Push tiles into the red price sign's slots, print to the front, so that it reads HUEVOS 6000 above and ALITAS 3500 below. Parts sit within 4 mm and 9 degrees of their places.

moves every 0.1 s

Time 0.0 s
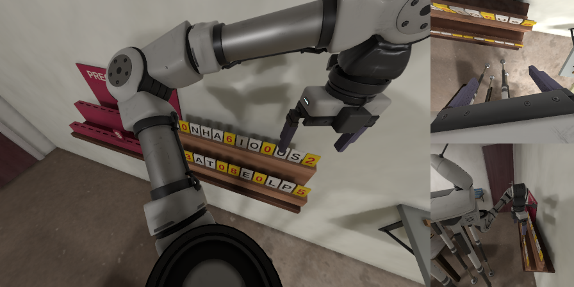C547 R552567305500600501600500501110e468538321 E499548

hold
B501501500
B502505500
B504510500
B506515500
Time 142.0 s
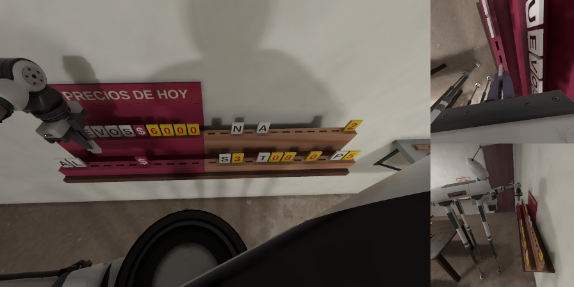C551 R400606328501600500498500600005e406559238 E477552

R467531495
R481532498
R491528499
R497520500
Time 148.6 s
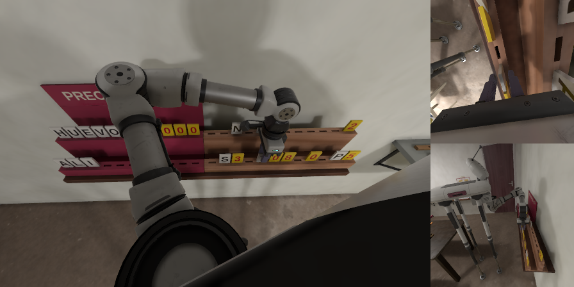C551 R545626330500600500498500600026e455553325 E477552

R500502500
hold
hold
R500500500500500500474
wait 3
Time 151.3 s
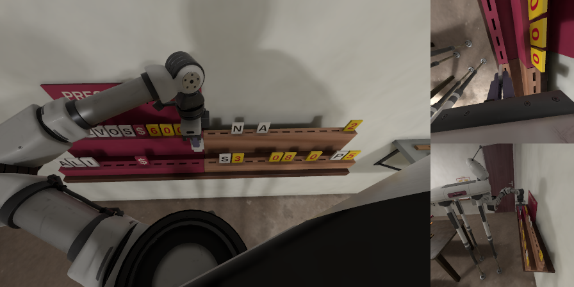C551 R484604329501600500498500600005e411559277 E477552

R447500498e487504455
R447500498e490501455
R447500498e495492456
R446500499e497492459
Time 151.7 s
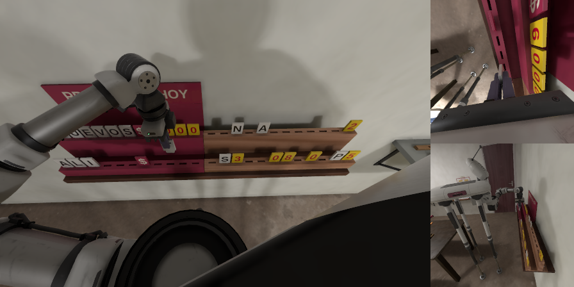C551 R461604328501600499498501600005e406560257 E477552

R447499499
R447500498e498505470
R447500498501500500500e502494471
R446500499e503492476
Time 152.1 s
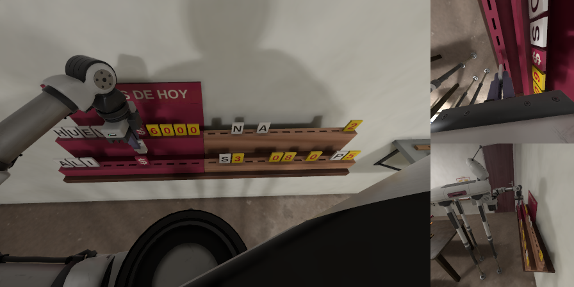C551 R438604327501600500498500600005e406559243 E477552

R446500499
R447504498
R448509498
R452516499
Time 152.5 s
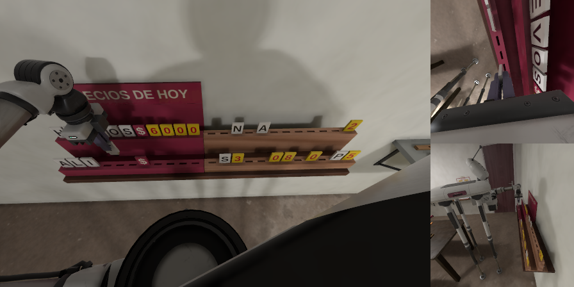C551 R415606327501600500498500600005e406561237 E477552

R459523499
R472529500
R485530500
R494524500
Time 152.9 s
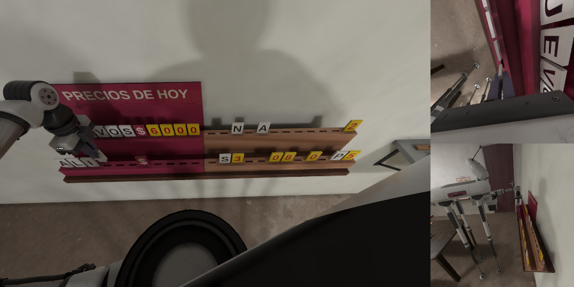C551 R402617327501600500498500600005e405567236 E477552

R499516500
R501509500
hold
hold
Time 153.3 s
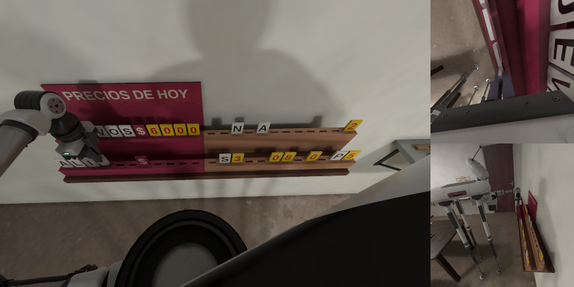C551 R401622327500600500498500600005e405570236 E477552

hold
R500501501
R499503502
R499506501
R500509500
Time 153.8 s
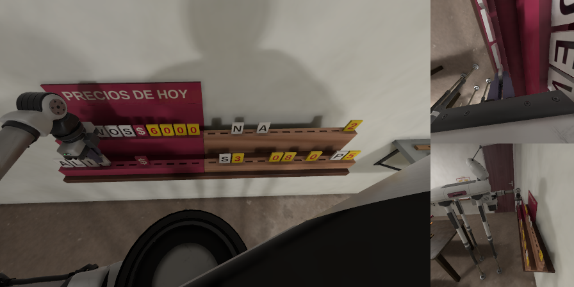C551 R401623327500600500498500600005e405570236 E477552

R500510500
R500511500
R500512500
R500511500
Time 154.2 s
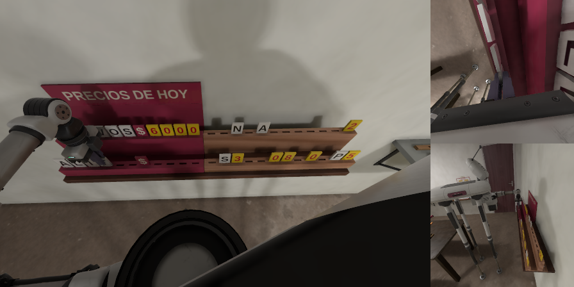C551 R401627327500600500498500600005e404572236 E477552

R500508500
hold
hold
R499501501500500500500
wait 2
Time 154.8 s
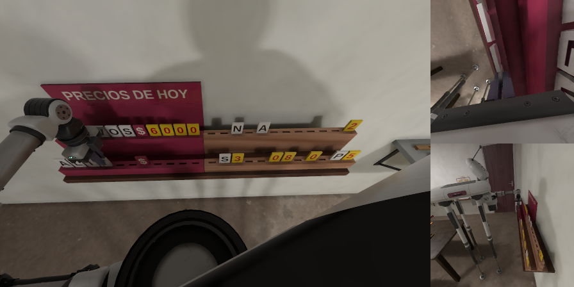C551 R401627327500600500498500600005e404572236 E477552

hold
R500500500500500500500
hold
hold
hold
R500500500500500500511
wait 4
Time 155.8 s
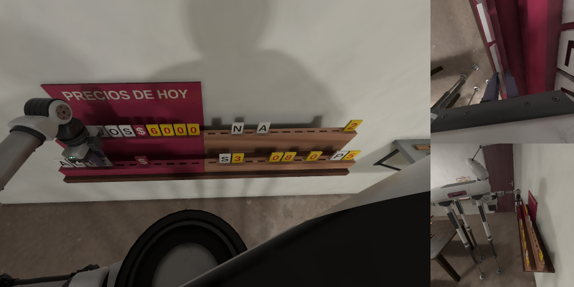C551 R401627327500600500498500600016e404572236 E477552

hold
R500498500500500500510
R500491500
R501481500
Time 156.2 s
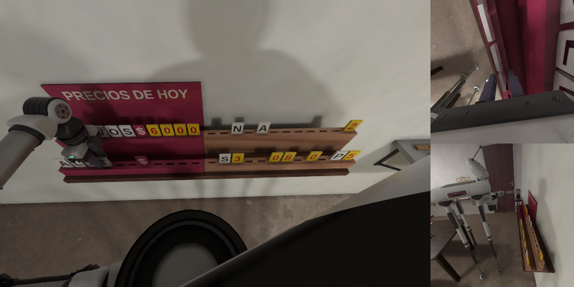C551 R401625327500600500498500600026e405571236 E477552

R503468501
R507460501
R515460503
R524466504
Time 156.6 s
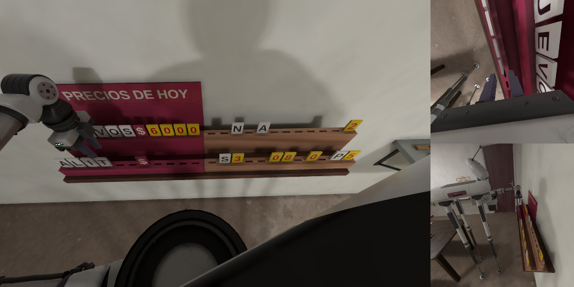C551 R405610328500600500498500600026e405563238 E477552

R535478506
R544489507
R549495508
R552497509
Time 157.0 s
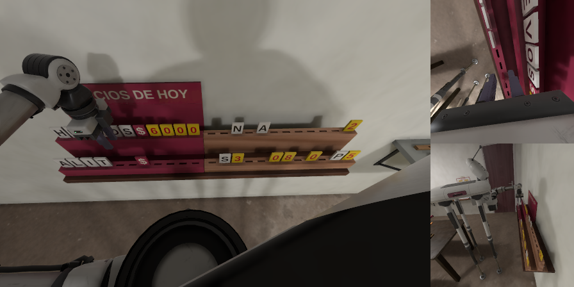C551 R422603330500600500498500600026e406558242 E477552

R554497509
R554497509
R554497509
R553497509
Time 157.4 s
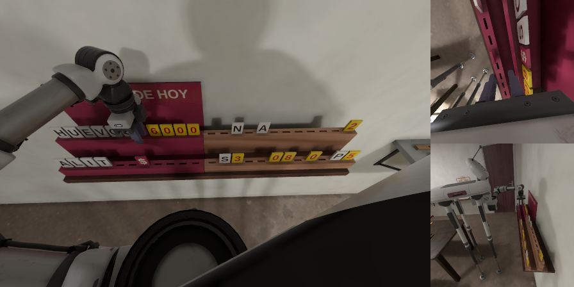C551 R446602334500600500498500600026e407554253 E477552

R553497509
R554497510
R554496510
R553496509
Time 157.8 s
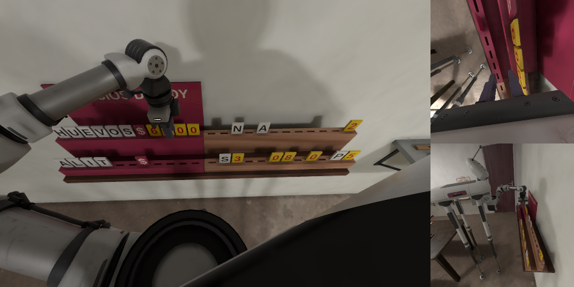C551 R469601338500600500498500600026e411549268 E477552

R553497509
R553497509
R554497509e521501547
R554497509e524507549
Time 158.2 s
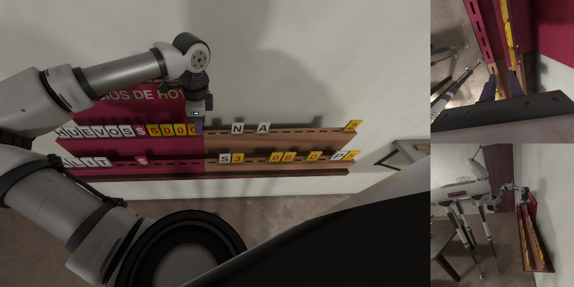C551 R489599341500600500498500600026e420545287 E477552

R553497510e529501546
R553497509
R553496509e535502543
R553497509e538509543
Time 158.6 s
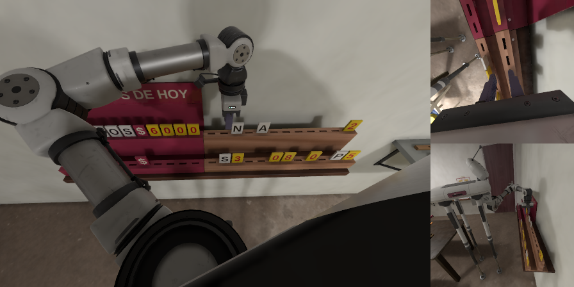C551 R515598345500600500498500600026e433545306 E477552

R553498510499500500500e541504538
R552499509
R546503507
R536511506
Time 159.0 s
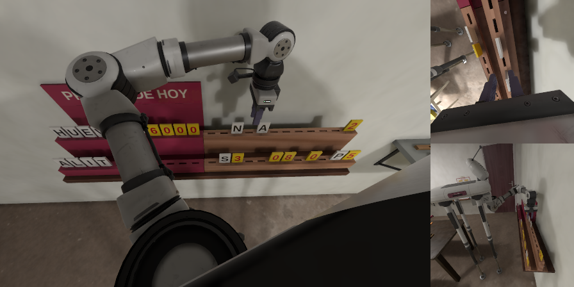C551 R537597349499600499498501600026e451545320 E477552

R523519505
R513523502
R505521501
R501516500
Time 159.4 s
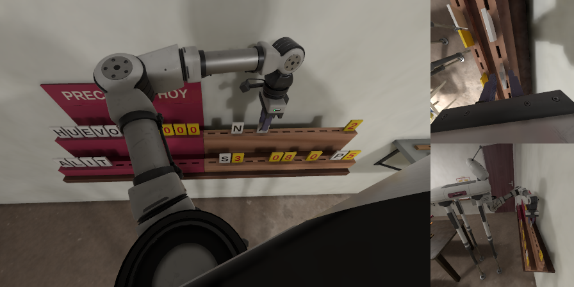C551 R544606350500600500498500600026e457549324 E477552

R500509500
hold
hold
R499500500500500500474
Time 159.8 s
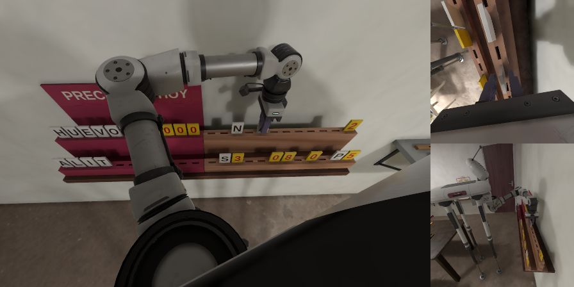C551 R544608350500600500498500600026e457550325 E477552

hold
R500500500
hold
hold
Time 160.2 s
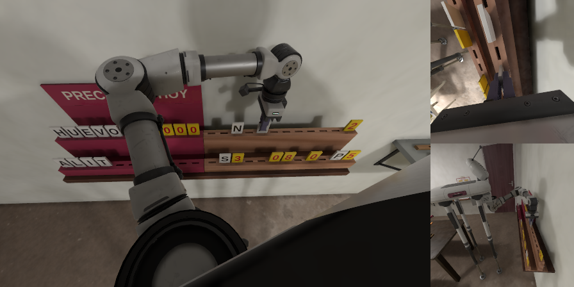C551 R544608350500600500498500600006e457550325 E477552

hold
hold
R500495500
R500487500
R499476500
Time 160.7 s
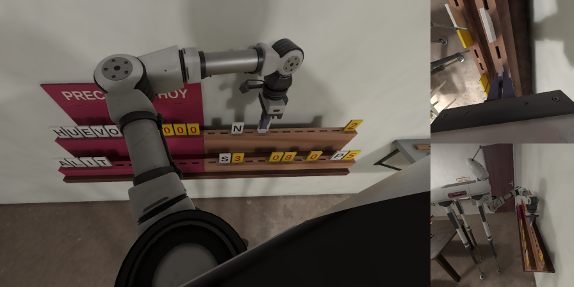C551 R544605350500600500498500600005e457548324 E477552

R499466499
R493463498
R484466497
R471475495
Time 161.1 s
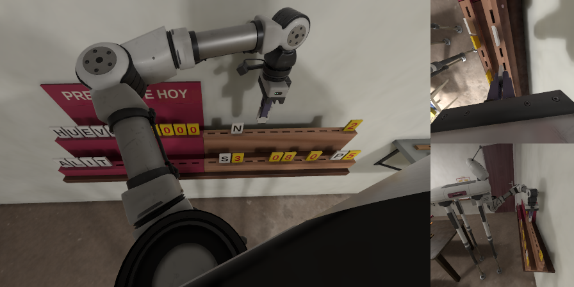C551 R539590349500600500498500600005e455542321 E477552

R458486493
R450497491
R446504490500500500500
R446507490
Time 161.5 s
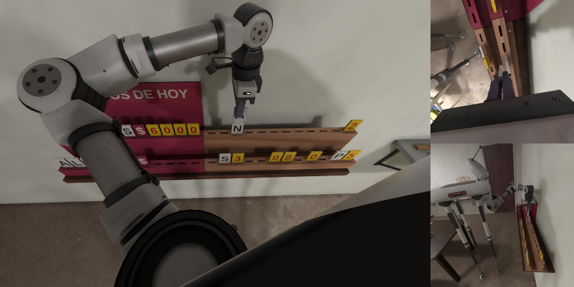C551 R518589345500600500498500600005e438544310 E477552

R446508490
R446508490
R446508490
R446507490
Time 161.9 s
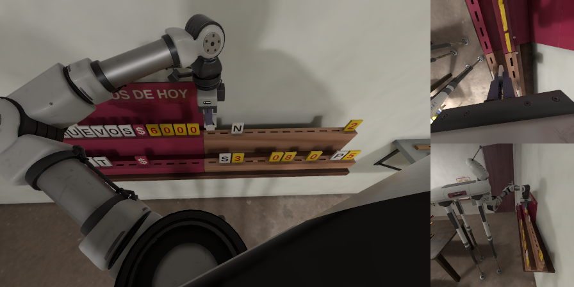C551 R494592341500600500498500600005e422550294 E477552

R446507490
R446508490e477502451
R446508490e481499450
R446507489e484506454
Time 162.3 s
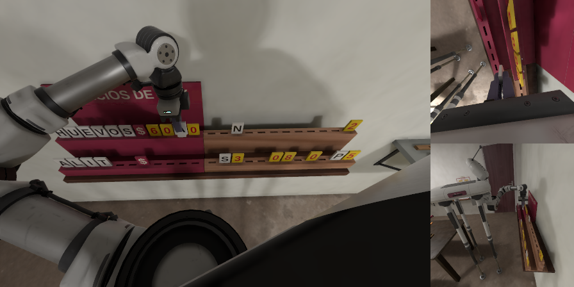C551 R471596337500600500498500600005e411554274 E477552

R446508490e488503454
R446508491500500500500e492499455
R446507490e494503460
R446507490
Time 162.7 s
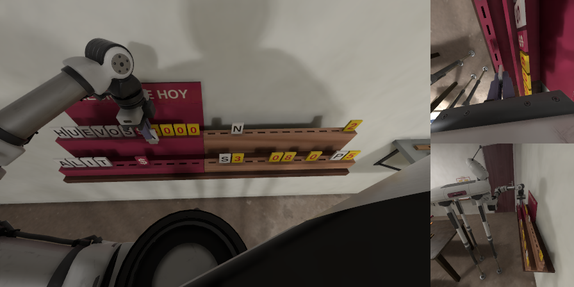C551 R450599334501600500498500600005e407556255 E477552

R446508490e497509468
R447509491e501496469
R447510491e502496472
R451516491e500506478
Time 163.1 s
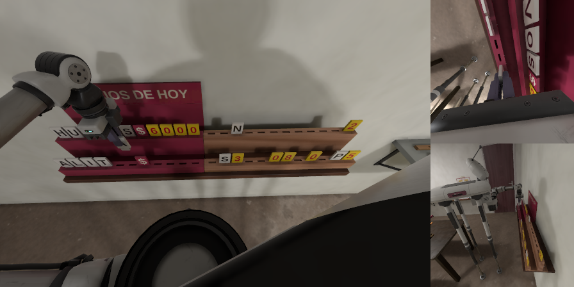C551 R424603329500600499498501600005e406556242 E477552

R458525492
R470531495
R483535498
R493531499
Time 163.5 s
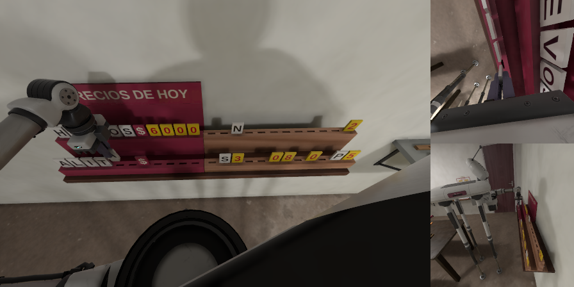C551 R413617327500600499498501600005e405564237 E477552

R498522500501500500500
R500512500
R501505500
hold
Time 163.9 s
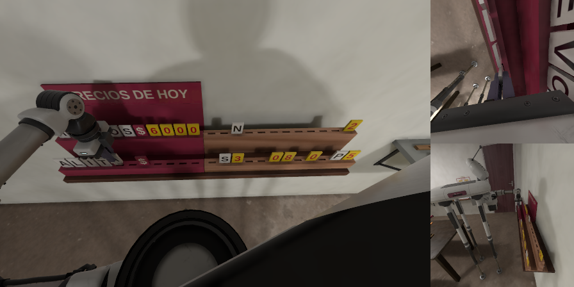C551 R413622327500600500498500600005e405567236 E477552

R500500500
hold
R500500500
R500501500
R500504501
R500508501
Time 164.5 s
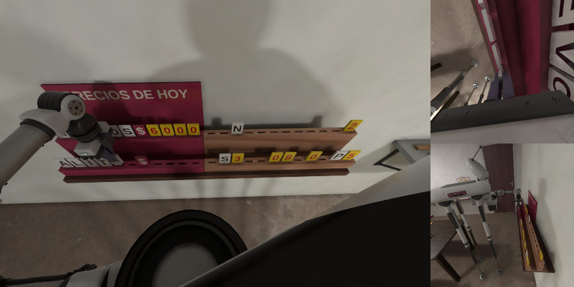C551 R413623327500600500498500600005e405568237 E477552

R500510500
R500510500
R500511500
R500511500
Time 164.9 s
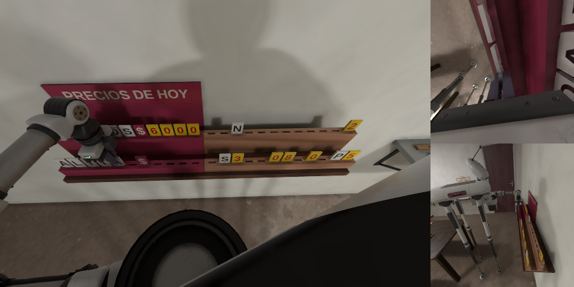C551 R412627327500600500498500600005e405570237 E477552

R500509500
hold
hold
R499501501500500500500
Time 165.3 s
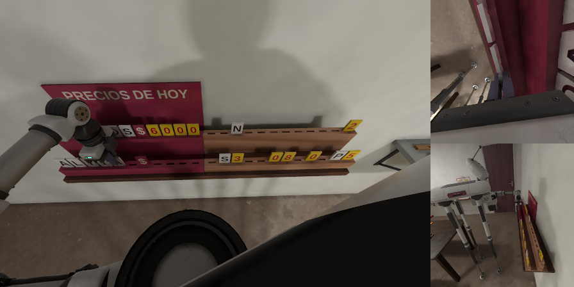C551 R412627327500600500498500600005e404570237 E477552

hold
hold
hold
R500500500500500500500
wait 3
R500500500500500500511
hold
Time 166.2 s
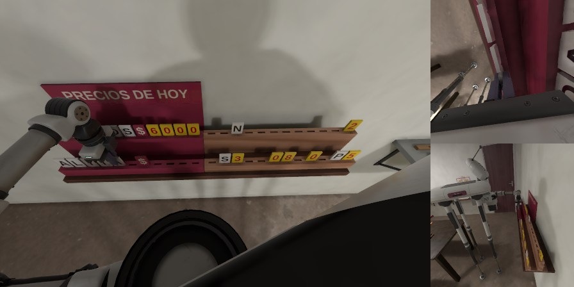C551 R413627327500600500498500600005e405570237 E477552

hold
hold
R500500500500500500510
R500494500
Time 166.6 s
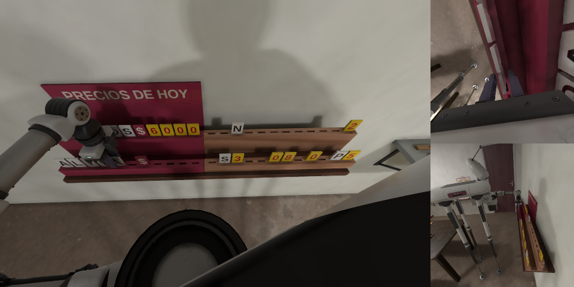C551 R413627327500600500498500600026e405570237 E477552

R500486500
R506478500
R514473500
R527476501
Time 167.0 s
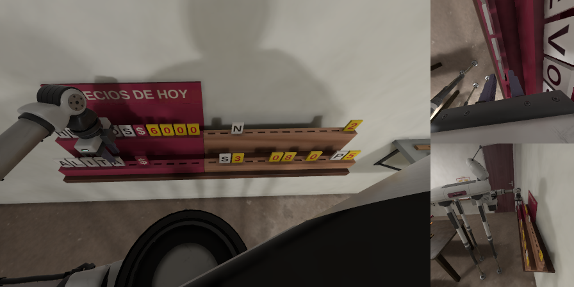C551 R417617327499600500498500600026e405565237 E477552

R540486502
R550494502
R554498501
R555500501
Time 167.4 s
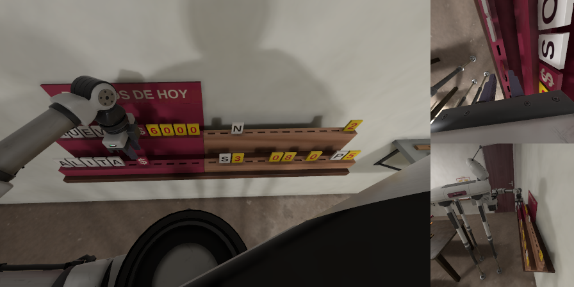C551 R438615328499600500498500600026e405561242 E477552

R555500502
R556500502
R555500502
R555500502
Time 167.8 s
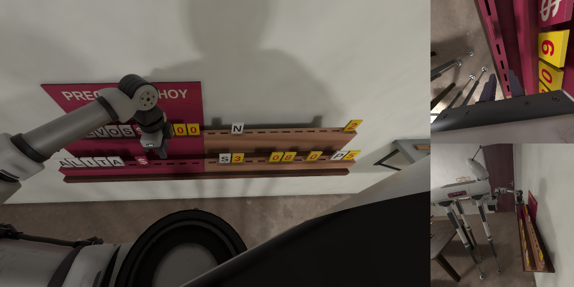C551 R462614328499600500498500600026e406557254 E477552

R555500502499500499500
R555501502
R555501502
R555500502
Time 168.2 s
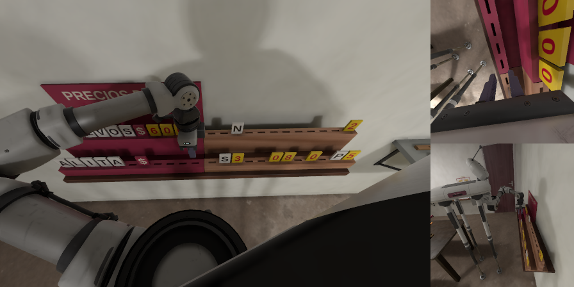C551 R486615329500600500498500600026e411553274 E477552

R555500502
R551504502
R544510501
R531517501
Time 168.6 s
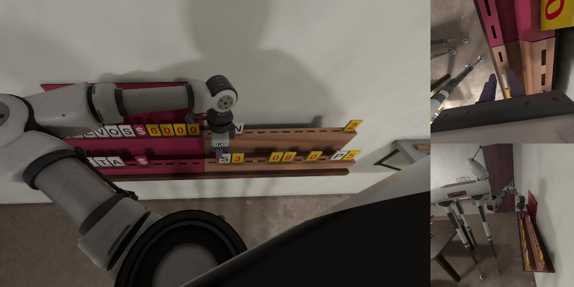C551 R507618329500600500498500600026e422549293 E477552

R518523501
R508523500
R502519500
R500512500
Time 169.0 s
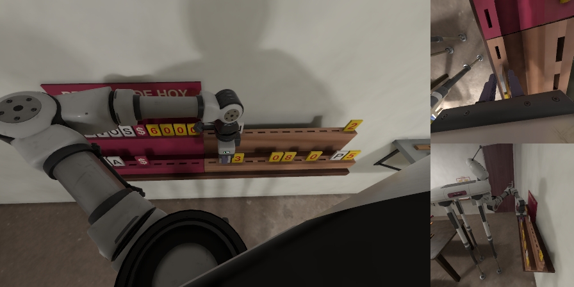C551 R510627329500600500498500600026e425552300 E477552

R500505500
hold
hold
R500499500500500500474
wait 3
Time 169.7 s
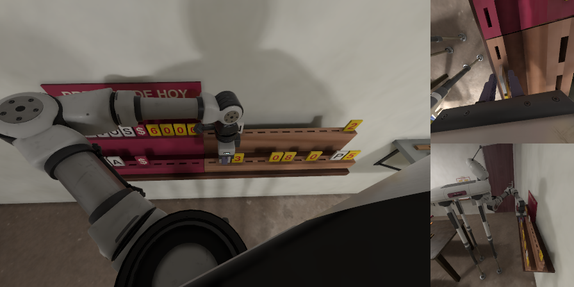C551 R510627329500600500498500600026e425553300 E477552

hold
hold
hold
R500495500
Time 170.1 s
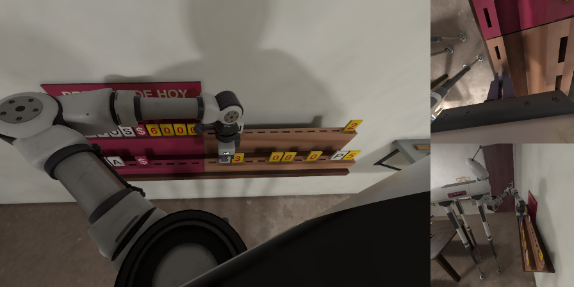C551 R510627329500600500498500600005e425553300 E477552

R500488500
R499478500
R498469500
R490466500
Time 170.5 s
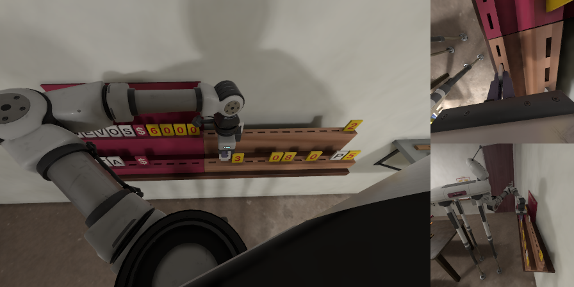C551 R510618330500600500498500600005e425549298 E477552

R480466499
R468472499
R457479498
R450488498
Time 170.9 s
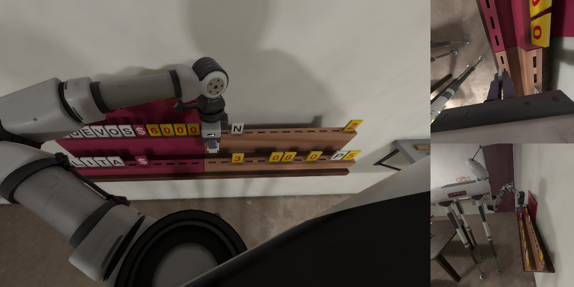C551 R497606329501600500498500600005e417547284 E477552

R448494498
R448498498
R448499499
R447500499
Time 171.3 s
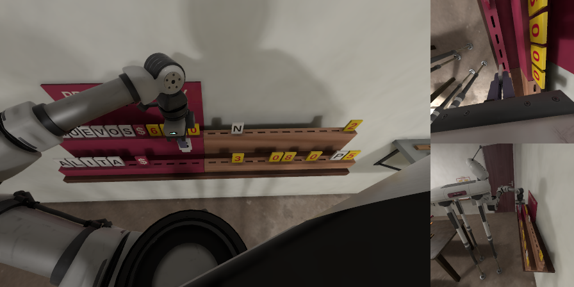C551 R474604329501600500498500600005e409553265 E477552

R447500498
R447500498
R448500499
R448501499
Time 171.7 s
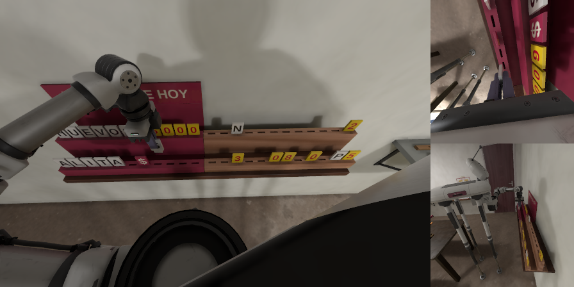C551 R451604328501600499498501600005e406558251 E477552

R448501498
R451502498
R457504499
R468512499
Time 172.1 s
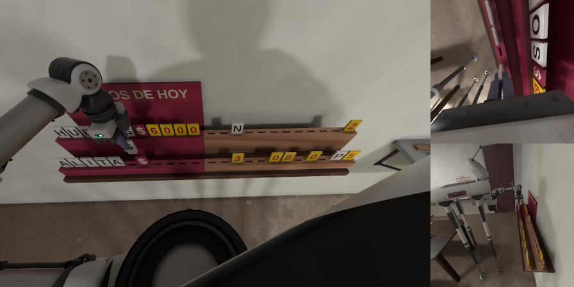C551 R430605328501600499498501600005e405562242 E477552

R479521499501500500500
R489528500
R496532501
R500528501
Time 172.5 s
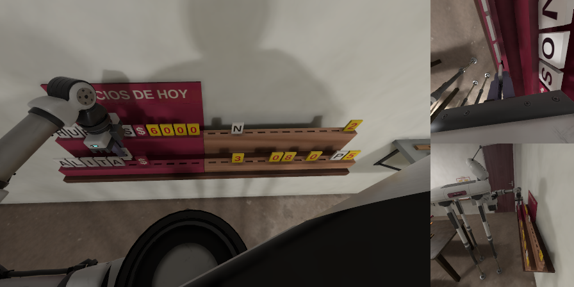C551 R424616328501600500498500600005e404569239 E477552

R501520500
R501511499
hold
hold
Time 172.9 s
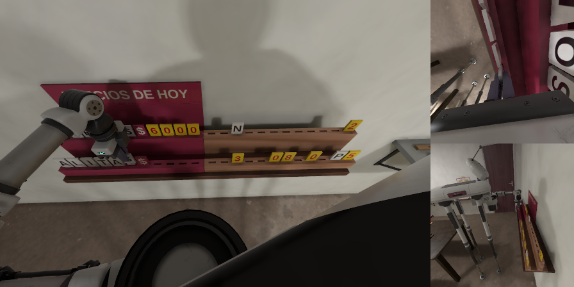C551 R424622327501600500498500600005e404572239 E477552

R500500501
R500502501
R500505500
R500508500
